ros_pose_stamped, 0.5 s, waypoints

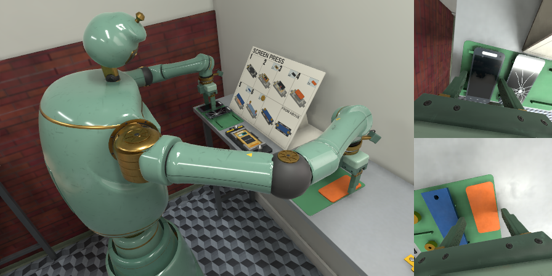R 598 -369 36, 1 1 -100, 3 -100 -1, 76. L 522 336 21, 0 0 -100, -1 -100 0, 67. Base. Camera 54 -760 646, 30 77 -57, 89 -44 -13
right_pose: {position: {x: 0.5984, y: -0.3687, z: 0.0364}, orientation: {x: -1.000, y: -0.014, z: -0.003, w: 0.006}}
right_gripper: {position: 0.0760}
left_pose: {position: {x: 0.5220, y: 0.3362, z: 0.0210}, orientation: {x: 1.000, y: -0.005, z: 0.002, w: 0.002}}
left_gripper: {position: 0.0672}
base: {forward: 0.0000, left: 0.0000, turn_left: 0.000}

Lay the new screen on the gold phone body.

right_pose: {position: {x: 0.6016, y: -0.3736, z: 0.0167}, orientation: {x: -1.000, y: -0.007, z: -0.003, w: 0.006}}
left_pose: {position: {x: 0.5218, y: 0.3285, z: 0.0448}, orientation: {x: 1.000, y: 0.013, z: 0.003, w: -0.003}}
left_gripper: {position: 0.0469}
base: {forward: 0.0000, left: 0.0001, turn_left: 0.000}
